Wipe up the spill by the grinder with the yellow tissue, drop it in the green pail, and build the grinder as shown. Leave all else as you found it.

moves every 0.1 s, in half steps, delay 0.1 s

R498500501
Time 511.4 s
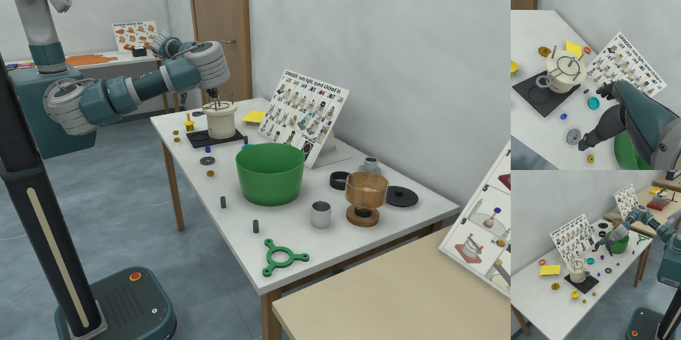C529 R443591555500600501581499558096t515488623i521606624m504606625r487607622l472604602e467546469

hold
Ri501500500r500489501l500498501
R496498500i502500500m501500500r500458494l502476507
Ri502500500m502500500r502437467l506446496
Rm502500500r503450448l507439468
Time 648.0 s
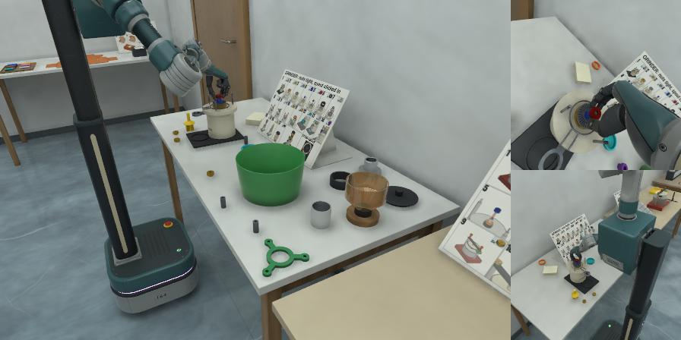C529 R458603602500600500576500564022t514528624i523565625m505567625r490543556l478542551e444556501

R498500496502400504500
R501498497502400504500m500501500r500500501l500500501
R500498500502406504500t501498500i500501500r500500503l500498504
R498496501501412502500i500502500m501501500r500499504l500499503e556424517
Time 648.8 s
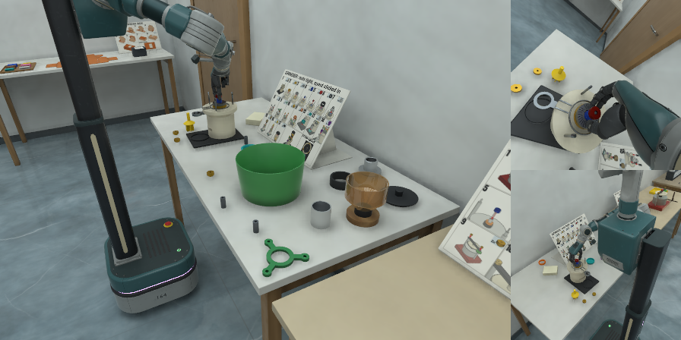C529 R458603601501600500460501592030t514524624i523569625m506570625r490541563l478540557e463530504

R497496504502402504500r500499503
R497498504501394502500e523506585
R496498502501390502500l501500501
R499498503499390503500
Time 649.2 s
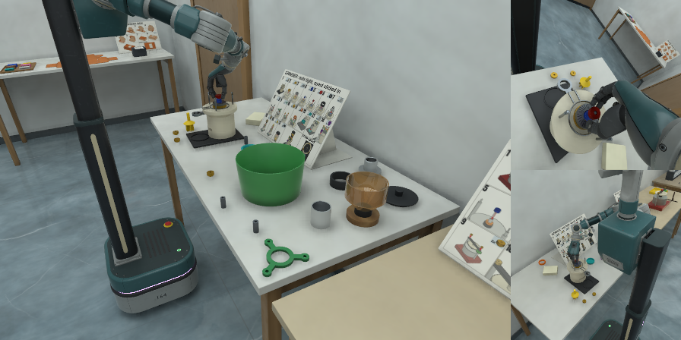C529 R458603601500600501409500542030t514524624i523569625m506570625r490540566l478540558e468532520

R498500501498390501500e517492604
R498498501497388499500l500499501
R501498502497388499500
R499498503498388501500e500486588
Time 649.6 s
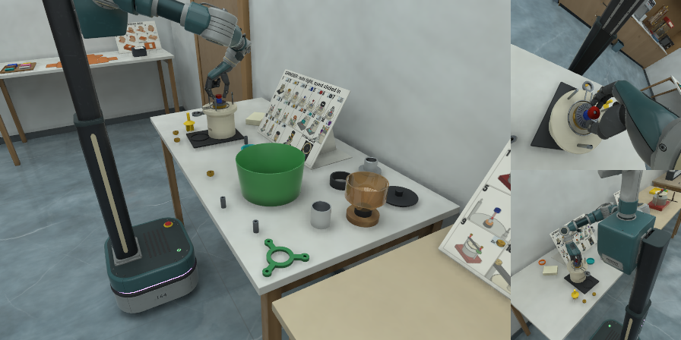C529 R458603601500600501407500464030t514524624i523569625m506570625r490540566l479539559e470530540

R500498500498396501500t501504500i500497500m500495500
R500498500497410499500t501510500i500492500m500490500
R498500501499438498500t501510500i500490500m500489500
R498500501499472498500t501500500i500502500m500500499
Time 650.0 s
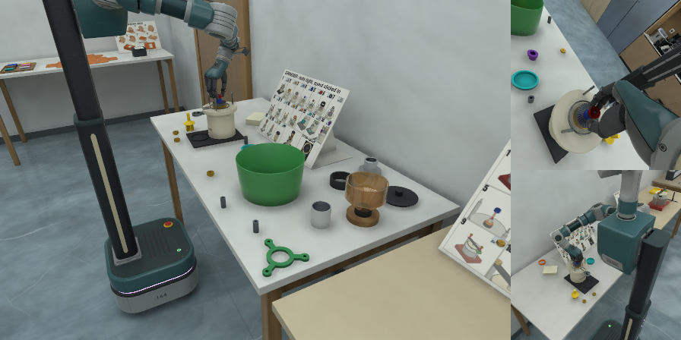C529 R458603602499600500452500412020t515530624i524565625m506565626r490540566l478539560e470527551

R500500500499506498500t500506497i499500499m500498497r500500498l501500498
R501502502499538498500t500515495i499496498m500495496r500500497e501504488
R498500501499568498500t501518494i499493498m500492497l501500497
R497498499499592498500t502517495i499492498m499489497r500500497
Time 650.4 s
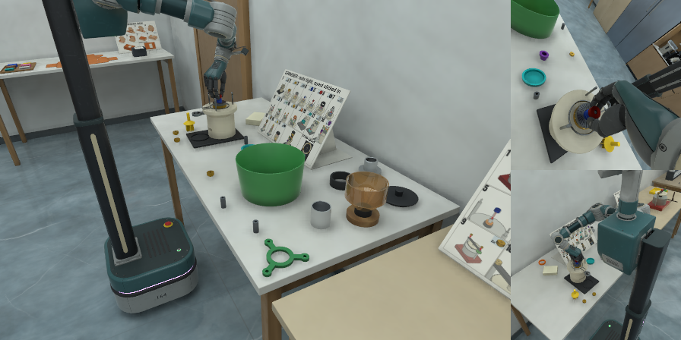C529 R458604602500600500442500418018t515532623i524565625m506566625r490540564l479539558e470528548

R495500498499606498500t502514496m499490497r500500497l501500497e500516430
R495500498499612498500t502511497i499494499m500492498r500500497
R493500499501612497500t502514496i499494499m500492497r500500497l500501498
R493500499501612497500t502517495i499493498m500491497r500501497l500500498e490508400
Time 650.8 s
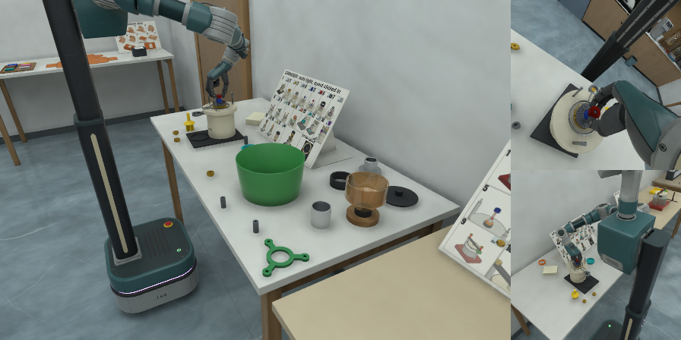C529 R458603601500600499402500482018t515531624i523564625m506564625r490540560l479539555e469532532

R493500499502612499500t502518494l500500498
R494500501500612500500t502519494r500501498l500501498
R494500501499608498500e478492408
R494500501501598497500
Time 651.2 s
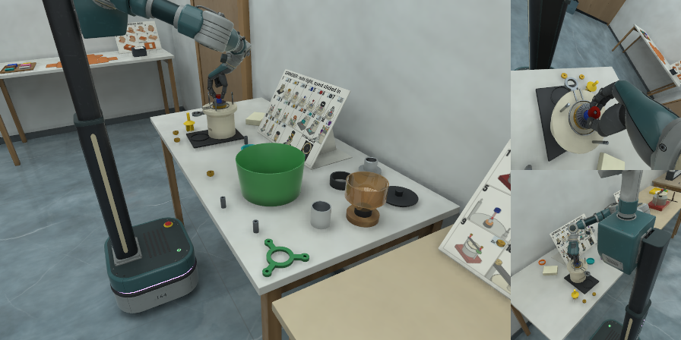C529 R458603601500600499419500559018t515531624i524563625m506564625r490541558l479540552e465531512

R494500501501592497500r499501499l500501499
R494502501499588498500e475504446
R492502502499584498500e462532452
R490500503501582497500i499493498r500501499e444564457
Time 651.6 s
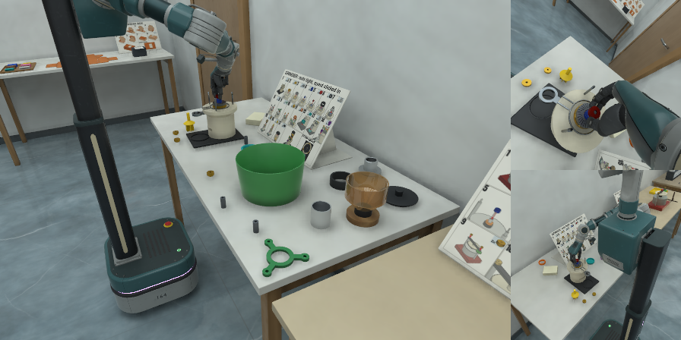C529 R458603601499600499473501596017t515531624i524563625m506564625r490542557l478541551e460533500

R491500505501588497500e430588468
R493502504498596496500e430590486
R494500505498604496500e437586509
R494500505498606496500
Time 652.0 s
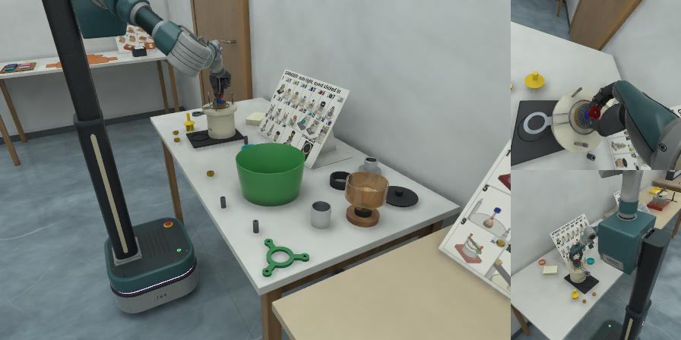C529 R458603601499600500529501596017t514531624i524563625m506564625r490542556l478541551e449546496

R495500507500598496500
R496500506498580496500
R496498504498548496500
R496498504499520498500
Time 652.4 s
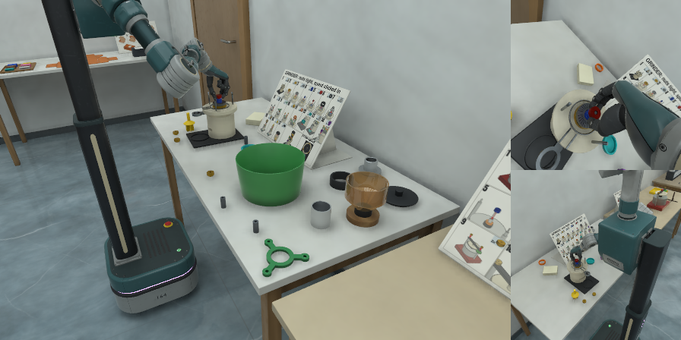C529 R458603601499600501586500552018t513531624i524563624m506564625r490542556l478541551e438563505

hold
Rt506519494m500490496r500501500
Rt505515495i499495498m500492497
R496498504497498499500t502506499i500498500m500497499r500500499
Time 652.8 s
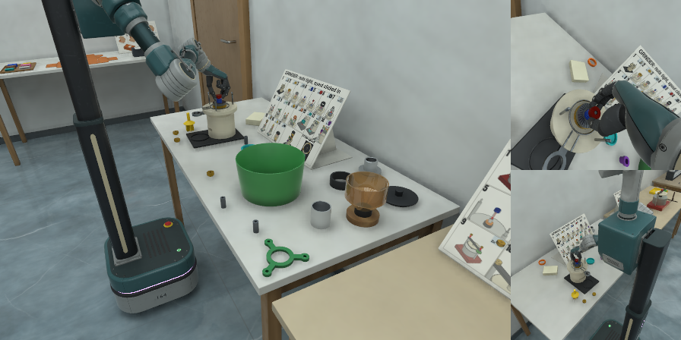C529 R458603601500600501588500548018t513531624i524563624m506564625r490543556l478541551e438564506

R496498504497496499500t499500500i500501500m500501500r500499500
R495500503500492500500t500499500i500501500m500501500
R495500503500488500500t500499500i500502500m500502500
R496500502500468500500t501498500i500503500m500502500
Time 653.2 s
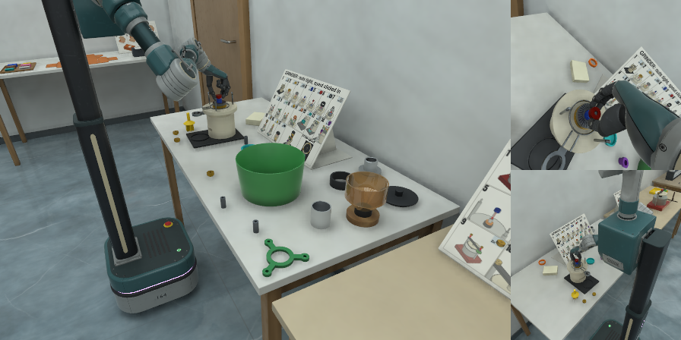C529 R458603602500600500586500551021t512529624i524564625m506566626r490542556l478541551e438563505

R497500499500444500500t500496500i500504500m500503500
R498500496501422502500i500502500m500503500e542432450
R498500496501406502500t501497500i500501500m500502500r500499502l500499501
R501498497501404502500i500501501r500499504l500499503
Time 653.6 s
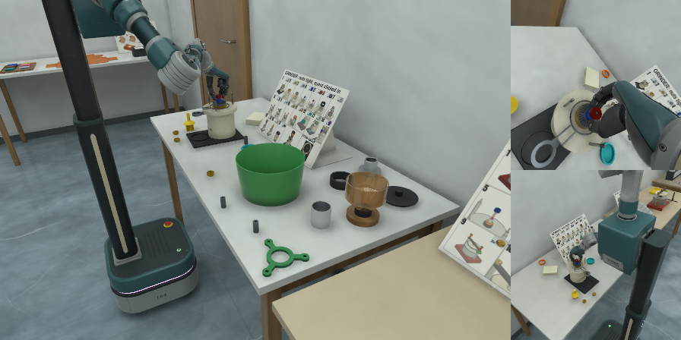C529 R457603601500600499555501583028t512525624i524567625m506570626r490542556l478541551e446551497

R500498500504408503500t502499500i500502501l501497504
R500498500504416503500t502507500i500496500m500494499r500499508l501499507
R500498500503424501500t501511500i500490500m500488500
R498498501501444502500t501504499i500497499m500498499
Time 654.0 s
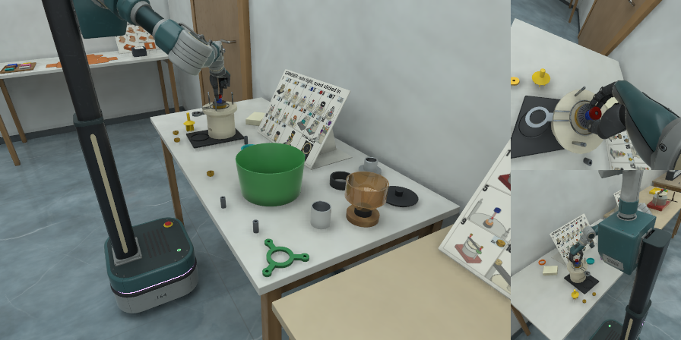C529 R458603601500600500495500600024t515527624i524566625m506567625r490540563l479539557e455540497

Rt501510497i499496499m500496498r500501499l500500499
R496498502500496500500t501521492i498492497m499492495r500500497l500500497
R496498502500504500500t501522492m499490496l501500497
R496498502500516500500t500516495i499494498m500493497r500500497l501501497
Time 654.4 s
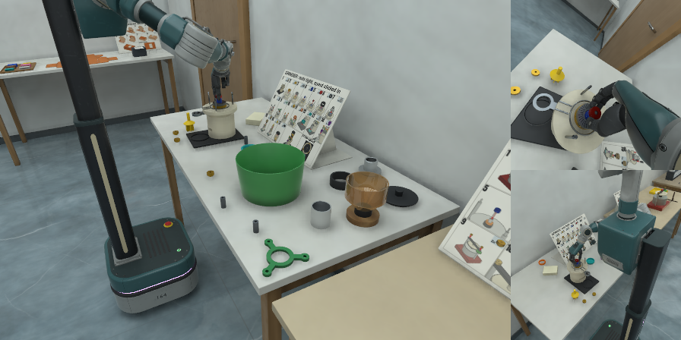C529 R458603601500600500478500597018t516531624i523563625m506565625r490540563l479539557e456539499

R497498504500534500500t500516495i499493498m500491497r500500497
R497498504499554498500t501517495i499492498l500500498
R497498504499570498500r500500497l500500498
R497498504498578496500t504521493i499492497m500489496l500500498
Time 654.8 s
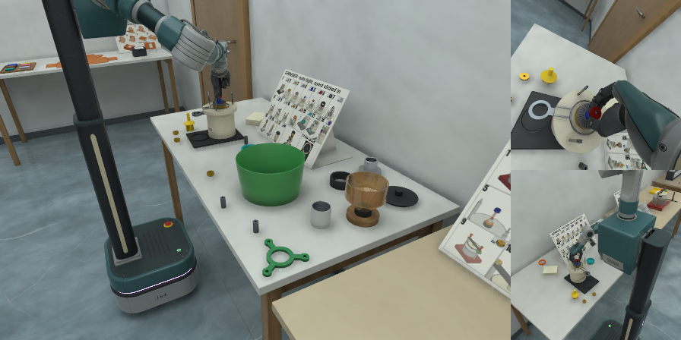C529 R457603601499600500506500600017t513531624i524561625m506565625r490540560l479540554e452543496

R497498504498582496500t505523492i498491497m500488495r500501497l500501498
R499498503500582496500t506525491m499487495
R501498502500582496500t505524491m499486494l500501499
R501498502499576498500t504521493i499495498m499487495r499501499l500501499
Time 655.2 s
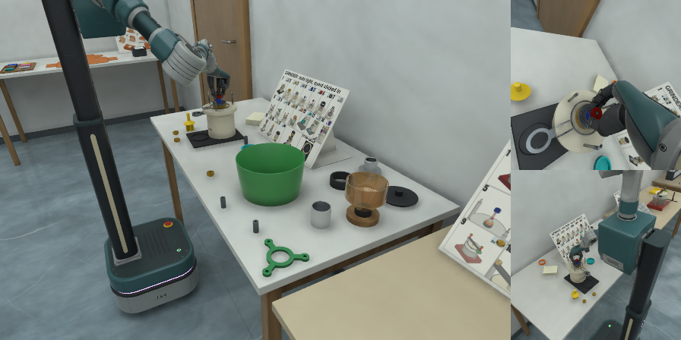C529 R457603602500600500560500580016t514532624i523559624m506566625r491541557l479541552e443555499

R503498501499566498500t505523491i499494497m499485493
R504498498496546497500i499495498m499484493r499501499
R503498496496522497500t501522492i499495499m499481493r500502499
Rm499481492
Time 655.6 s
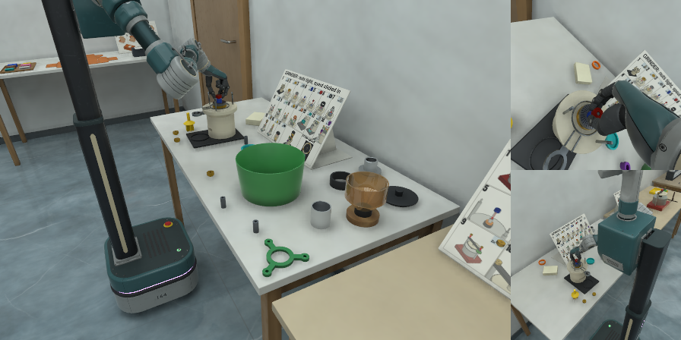C529 R457603603499600501587500550012t516534623i523557623m507567625r490542556l478542551e439563506

R502500495499502498500
R502500495
hold
Rt500511496i500498499m498490496
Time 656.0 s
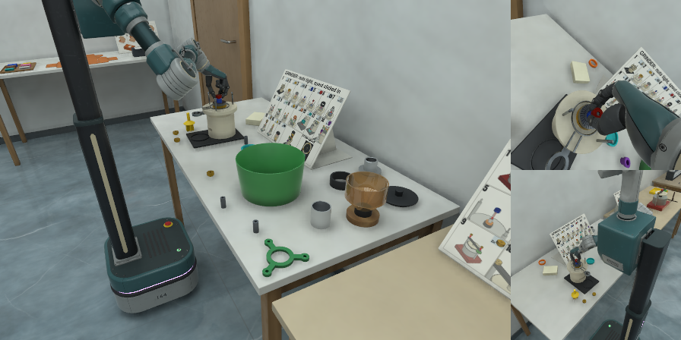C529 R457603603500600501588500548012t516534624i523557624m508566626r490543556l478542551e438564506

R504498494t500499500i500499500m500499500
Ri500501500m500501500
Rt500499500i500502500m500501500
Rt500499500i499502500m500502500
Rt499498500i499503500m500502500
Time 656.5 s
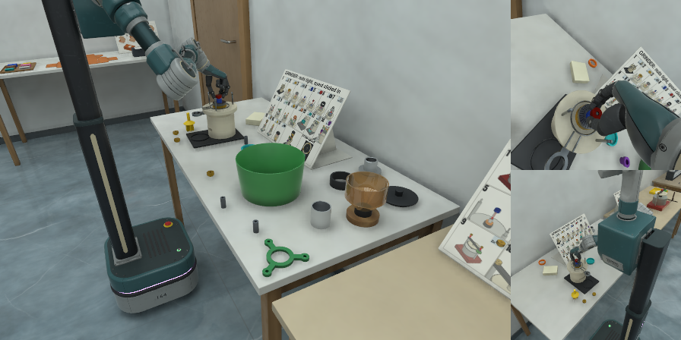C529 R457603602500600501588500548018t517531624i524560624m508568626r490543556l478542551e438564506

Rt498495500i499506500m500503499r500498503l500498502
Rt498494500i500507500m499501499r500499503l501497503
Rt498494500i500508501m498499500r500498506l501498505
Rt499498500i501504501m499498500r500500504
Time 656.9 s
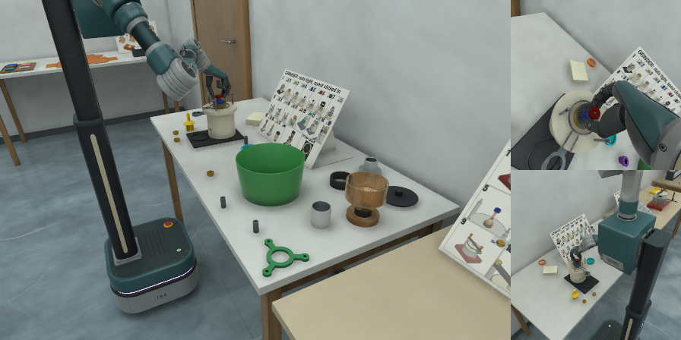C529 R458603601500600500588500548030t515524624i523568625m507570626r490542560l479539554e439563506

R495496503i501500500r500499503l500500502
R496492502t500501500r500500502l500500502
R496478502i500499500r500500502
R498460501r500500502e518488504
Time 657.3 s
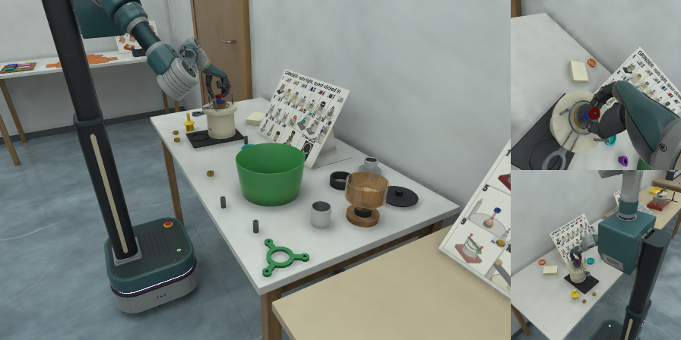C529 R458602601500600500588500548030t515524624i524569625m507569626r490541563l479539557e439563506

R508450489500504500500t500494500i500506500m499506500r500500502l500500502e520480495
R526454462498514501500t500489500i500512500m499512500e513474473
R543472435500524500500t500484500i500516500m500516500r500499501e503468449
R557498417500528500500t500482500i500517500m500517500r500499501
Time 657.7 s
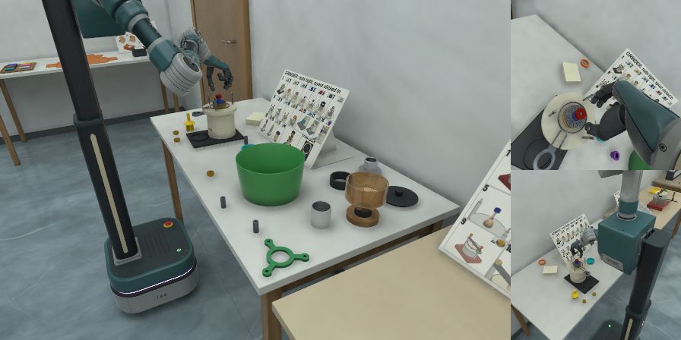C529 R462592596500600500591500542045t515517624i524577625m506577626r490541565l478539559e442560505

R562518410500528500500t500482500i500517500m500517500
R564526409500528500500t500485500m500515500
R562526410499528498500i500509500
R562526410499528498500
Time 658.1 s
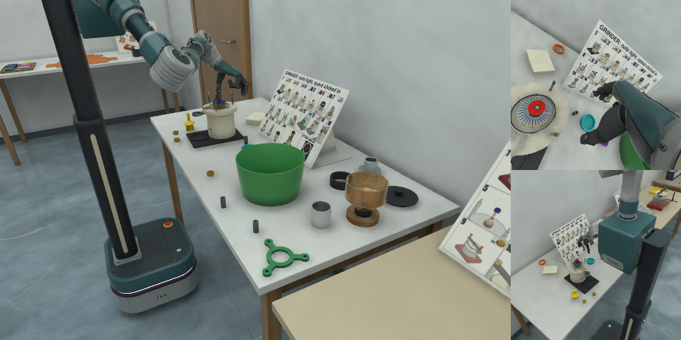C529 R475596577499600501597500523087t515495624i524597626m506598626r490540566l478539559e439552490

R562526410499530498500e488458450
R561526408500530500500e492458457
R561524408499528498500e491462464
R561526408499528498500e492466471
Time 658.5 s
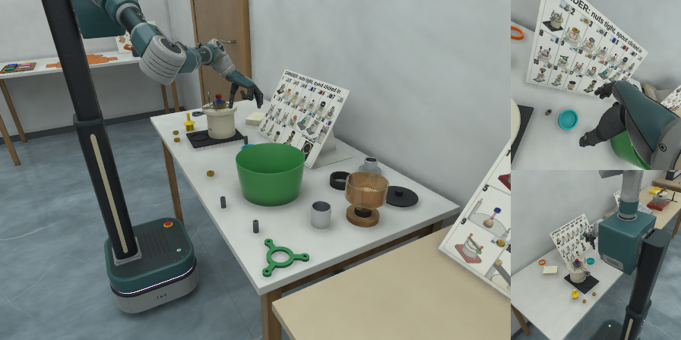C529 R491603555500600500600500499092t515493624i524601626m506600626r490540566l478539559e436542478

R561524413499528498500
R559524416500526500500
R549518428500522500500
R537514445499518498500
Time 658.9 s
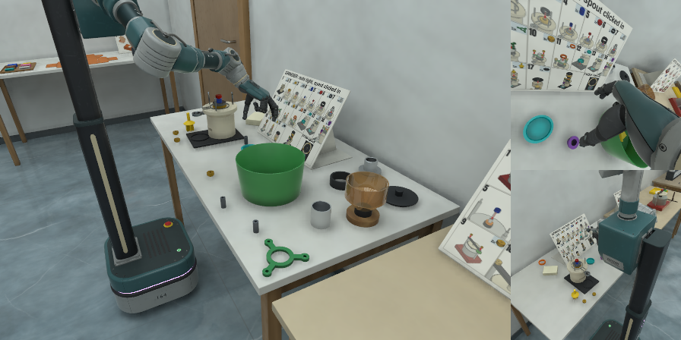C529 R503608538499600501598501481092t515493624i524601626m506600626r490540566l478539559e435538474

R521508467499512498500
hold
R499498498
hold
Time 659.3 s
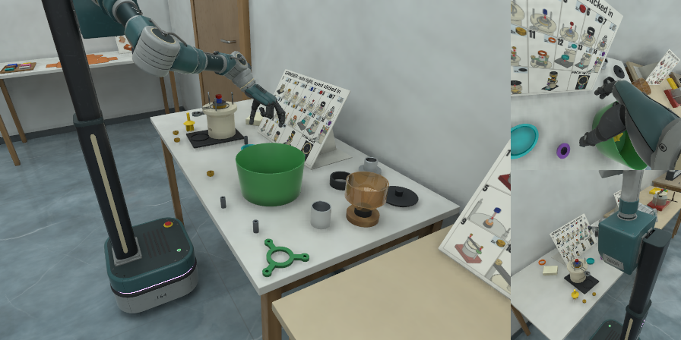C529 R506609533500600500597500476092t515493624i524601626m506600626r490540566l478539559e435537474

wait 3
R498498501
hold
hold
B501498500
B504493500
B508486500
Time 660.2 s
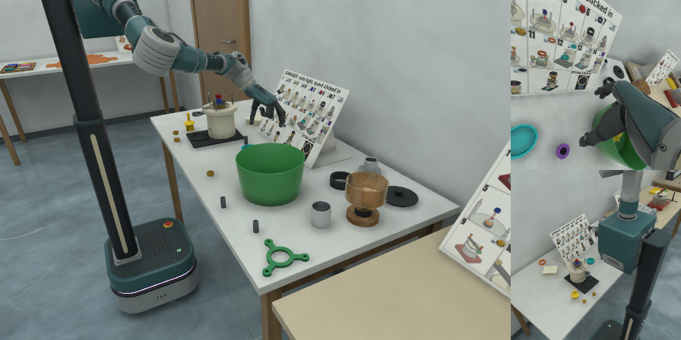C529 R507609533500600500597500476092t515493624i524601626m506600626r490540566l478539559e436537473

B512479500
B515472499
B519465499
B521460500
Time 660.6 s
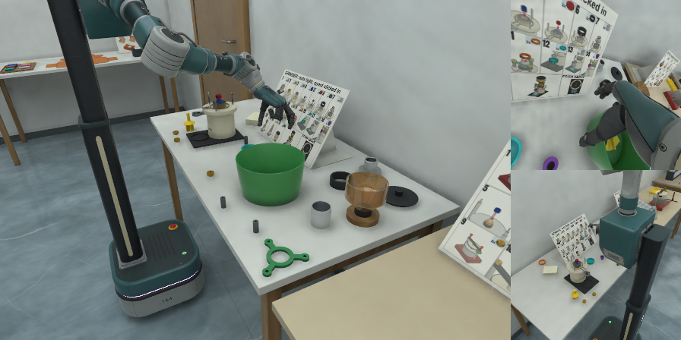C529 R517609525500600500597500475092t515493624i524601626m506600626r490540566l478539559e445537466

B523457500
B525454500
B526452500
B526452500
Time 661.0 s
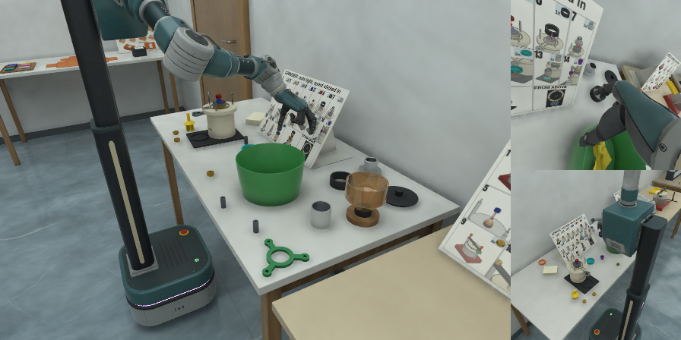C529 R533609514500600500597500475092t515493624i524601626m506600626r490540566l478539559e458537456

B525453500
B525454499
B523457499
B521461500
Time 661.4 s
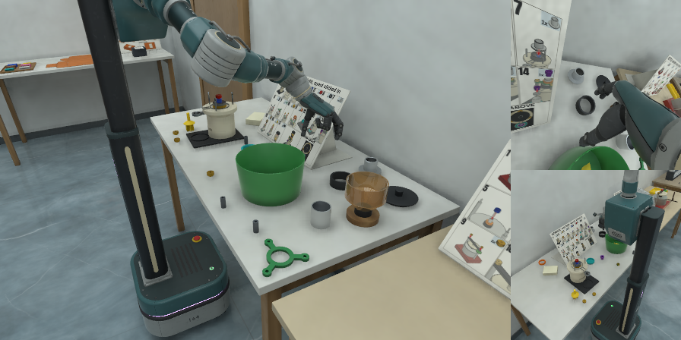C529 R553609499500600500597500475092t515493624i524601626m506600626r490540566l478539559e481537439

B518466500
B515472500
B512479500
B508486500
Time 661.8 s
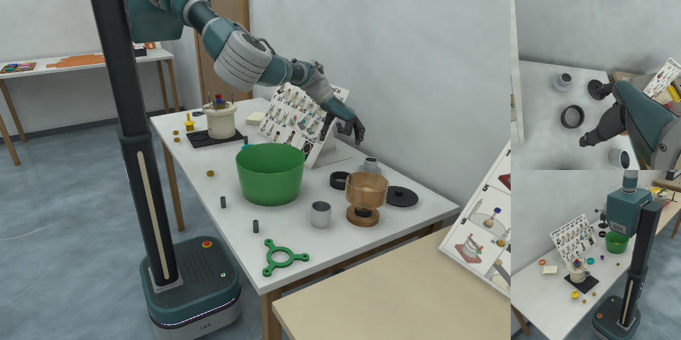C529 R564609490500600500597500475092t515493624i524601626m506600626r490540566l478539559e492537431

B504493500
hold
hold
hold
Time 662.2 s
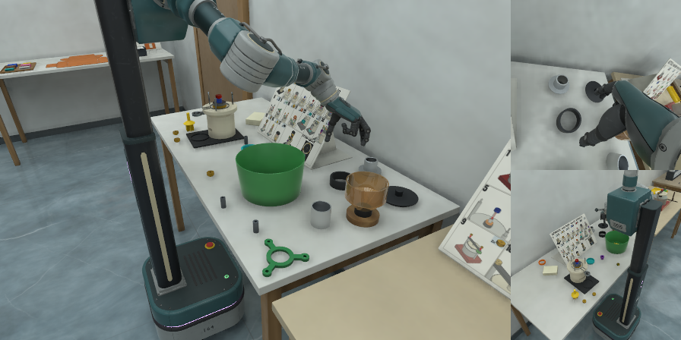C529 R565609489500600500597500475092t515493624i524601626m506600626r490540566l478539559e494537430

hold
R500520500500492500500
R501540502500482500500
R500560504500474500500
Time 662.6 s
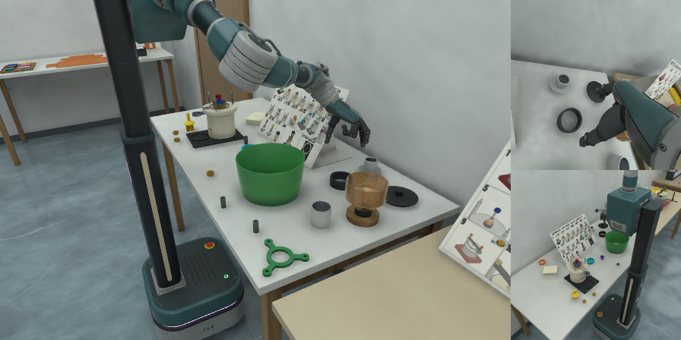C529 R566613489500600500598500481092t515493624i524601626m506600626r490540566l478539559e493538430

R502570504500468500500
R502576504500466500500
R502574504502468499500
R500562504501476497500
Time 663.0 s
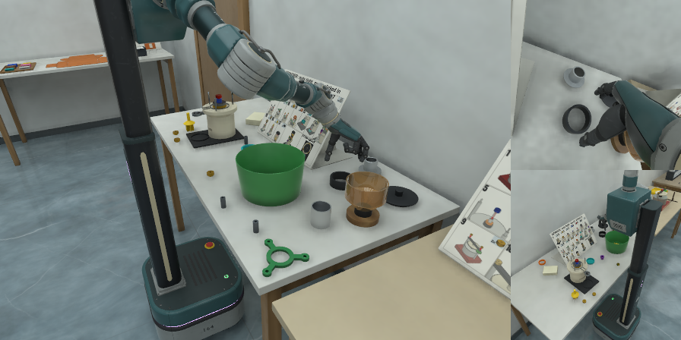C529 R567629490499600500600501505092t515493624i524601626m506600626r490540566l478539559e492543433

R499546503499488498500
R498524501500496500500
hold
hold
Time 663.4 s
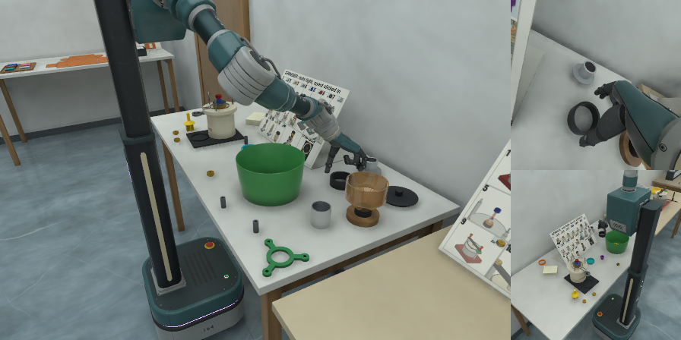C529 R567635490500600500599500510092t515493624i524601626m506600626r490540566l478539559e492546435

hold
hold
R496512500499500498500
R493526499t500503500i500498500m500498500
R493530499t500503501i500499500m500499500
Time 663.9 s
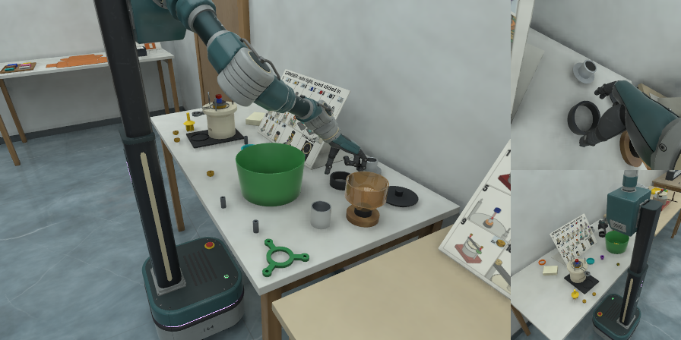C529 R567638490500600500599500510091t515494625i524600626m506600626r490540566l478539559e491548436

R496526502t500509502i500497501m500496500r500500498l501500499
R498520501t500503500i500497500r500500501l501500500
R498514501t500500499m500496500r500500501
R498506501t500498499m500496500l500500501
